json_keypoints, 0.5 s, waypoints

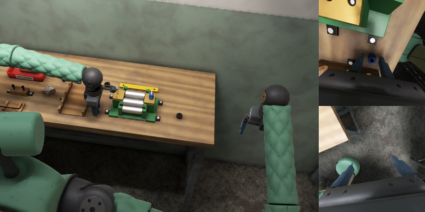R 511 -714 235, 0 0 -100, 0 -100 0, 110. L 606 -14 25, 0 0 -100, -99 -13 0, 42. Base. Camera -305 -482 1228, 64 12 -76, 25 -97 6
{"right": {"points": [511.0, -714.2, 355.1, 510.7, -649.1, 235.2, 510.6, -779.1, 235.1]}, "left": {"points": [605.9, -14.6, 144.9, 575.0, -18.4, 24.9, 636.4, -10.5, 24.8]}, "base": [0.0, 0.0, 0.000]}

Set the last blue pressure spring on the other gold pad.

{"right": {"points": [510.5, -714.5, 355.2, 510.2, -649.4, 235.2, 510.1, -779.4, 235.1]}, "left": {"points": [605.2, -13.9, 141.3, 594.3, -15.2, 21.3, 616.0, -12.4, 21.3]}}
